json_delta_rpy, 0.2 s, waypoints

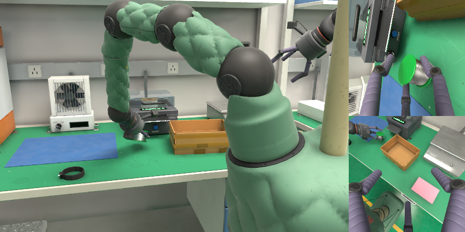R 413 -134 348, 61 44 -66, 78 -48 40, 102. L 668 328 69, 74 -38 -55, -65 -62 -45, 60. Camera -550 461 463, 94 -21 -26, -22 -98 0

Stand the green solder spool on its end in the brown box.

{"right": {"position": {"x": -0.1, "y": -1.2, "z": -0.2}, "rotation": {"roll": 0.1, "pitch": -0.1, "yaw": -0.1}}, "left": {"position": {"x": -12.2, "y": 0.8, "z": 2.0}, "rotation": {"roll": 4.2, "pitch": 4.8, "yaw": -8.3}, "grip": 0.48}}
